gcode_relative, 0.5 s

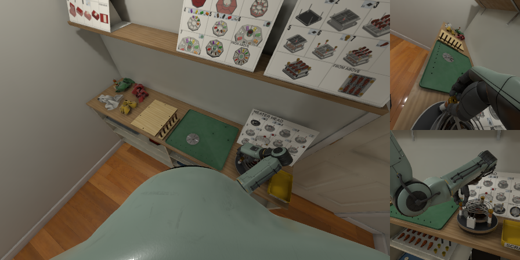R 389 -344 1012, 0 0 -100, 84 55 0, 16, tips 19 37 148, 30 72 150, 7 72 150, -14 51 67. Base. Camera 101 -7 1807, 56 -5 -83, -10 -100 0

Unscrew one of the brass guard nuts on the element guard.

G91 G1 X-0.3 Y-0.7 Z0.2 A0.1 B0.0 C-18.7 S19.9
M100 (thumb) 1.0 -8.9 2.3
M100 (index) 0.7 4.7 1.1
M100 (middle) 1.2 5.6 1.9
